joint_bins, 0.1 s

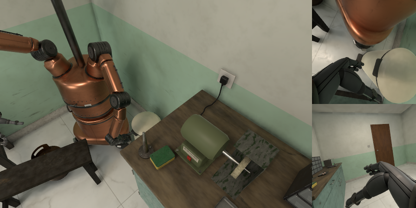R joints 4 38 1 97 -78 -46 97, 603 -35 1004, 8 92 -38, 96 3 28, 81, tips 13 -10 103, 18 89 104, 3 90 105, -11 90 102. L joints 40 104 12 66 94 -61 159, 249 315 410, -57 74 -36, 6 47 88, 81, tips 13 10 103, 18 -89 104, 3 -89 105, -11 -90 102. Torso joints 16. Camera 978 575 1626, -66 -5 -75, -5 100 -2

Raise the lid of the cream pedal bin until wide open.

128 128 128 128 128 128 128 255 128 128 128 128 128 128 128 128 128 128 128 128 132 132 124 124 124 133 126 255 128 128 128 128 128 128 128 128 128 128 128 128 128
